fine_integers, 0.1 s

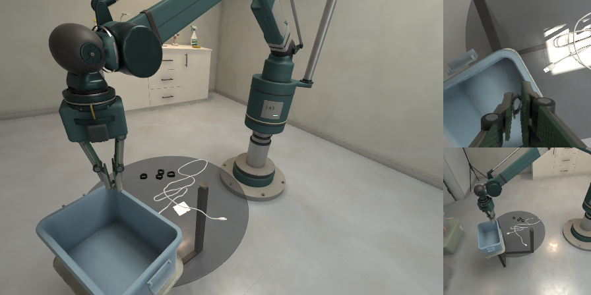R 998 -560 218, -2 1 -100, -51 86 2, 11. Camera 1387 -291 582, -86 0 -51, -6 99 10
99808,-55993,21841,8249,-30118,-277,1050

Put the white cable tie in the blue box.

103947,-56664,21041,5752,-30846,23,0
